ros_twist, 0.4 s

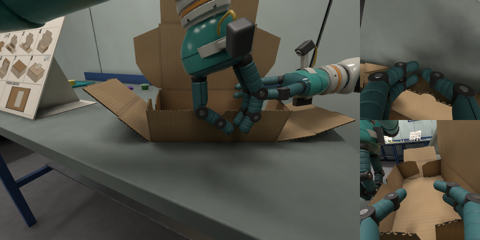R 527 -120 84, -3 98 -18, 100 2 -5, 49, tips 0 -30 146, 12 29 147, -12 44 147. L 417 -66 58, 3 -36 -93, -11 93 -36, 4, tips 0 11 145, 12 -10 147, -12 -10 147. Base. Head 4 22. Camera 195 6 152, 92 6 -38, 6 -100 0

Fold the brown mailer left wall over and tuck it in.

right_twist: {linear: {x: -0.006, y: 0.000, z: -0.019}, angular: {x: 0.04, y: -0.47, z: -0.01}}
right_gripper: {position: 0.044}
right_thumb: {thumb_x: 0.000, thumb_y: 0.005, thumb_z: 0.000}
right_index: {index_x: 0.000, index_y: -0.005, index_z: 0.000}
right_middle: {middle_x: 0.000, middle_y: 0.001, middle_z: -0.002}
left_twist: {linear: {x: 0.001, y: 0.001, z: 0.001}, angular: {x: 0.00, y: 0.00, z: 0.00}}
left_gripper: {position: 0.005}
left_thumb: {thumb_x: 0.000, thumb_y: 0.000, thumb_z: 0.000}
left_index: {index_x: 0.000, index_y: 0.000, index_z: 0.000}
left_middle: {middle_x: 0.000, middle_y: 0.000, middle_z: 0.000}
cmd_vel: {linear: {x: 0.000, y: 0.000}, angular: {z: 0.000}}
head: {pan: 0.00, tilt: 0.00}
